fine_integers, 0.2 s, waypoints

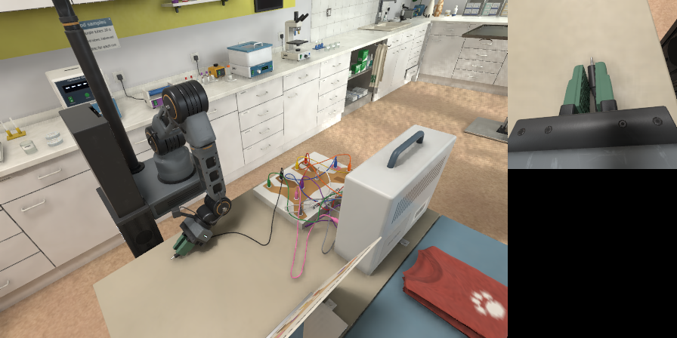R -99 -296 22, -85 3 -52, 4 100 0, 11. Base. Camera -221 -885 699, 49 65 -58, 75 -65 -8
-9862,-29577,2246,-411,-21188,-220,1150,0,0,0

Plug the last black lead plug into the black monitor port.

-9956,-29675,2433,-415,-21266,-188,46,-7,-2,-4
